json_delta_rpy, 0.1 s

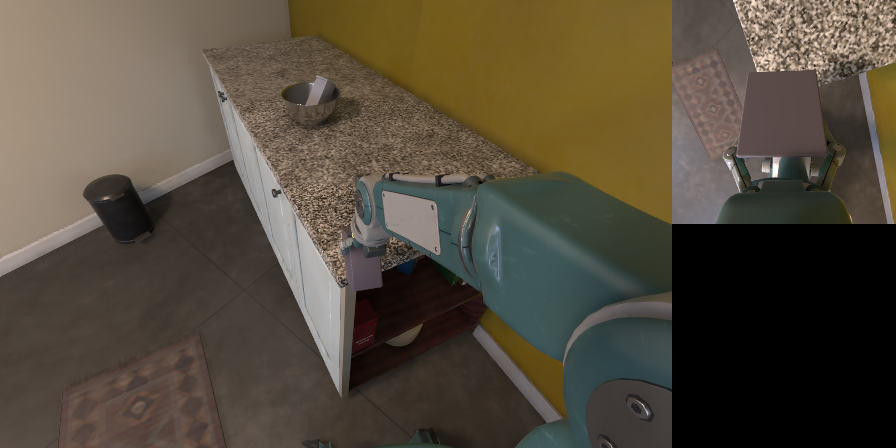R 427 61 605, 38 5 -92, 11 -99 -1, 59. Base. Camera 23 148 1067, 72 -6 -69, -9 -100 0

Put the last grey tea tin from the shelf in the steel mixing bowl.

{"arm": {"position": {"x": 9.0, "y": 16.4, "z": 13.5}, "rotation": {"roll": 0.4, "pitch": 0.5, "yaw": 0.8}, "grip": 0.71}}
